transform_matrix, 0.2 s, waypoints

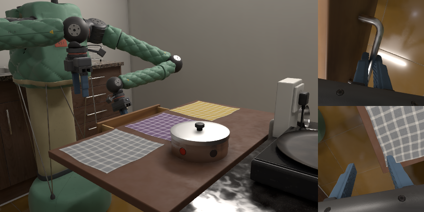R 720 -300 954, 0 0 -100, 99 -15 0, 55. L 501 97 695, 42 0 -91, -91 0 -42, 10. Base. Camera 1535 -809 1146, -64 72 -26, 75 66 -2
right matrix: 0.147 0.989 -0.001 0.720 0.989 -0.147 -0.001 -0.300 -0.001 -0.001 -1.000 0.954; gripper: 0.055
left matrix: 0.003 -0.907 0.420 0.501 -1.000 -0.004 -0.002 0.097 0.003 -0.420 -0.907 0.695; gripper: 0.010
base: 0.000 0.000 0.000

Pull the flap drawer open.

left matrix: -0.006 -0.915 0.404 0.491 -1.000 0.008 0.004 0.098 -0.007 -0.404 -0.915 0.696; gripper: 0.000
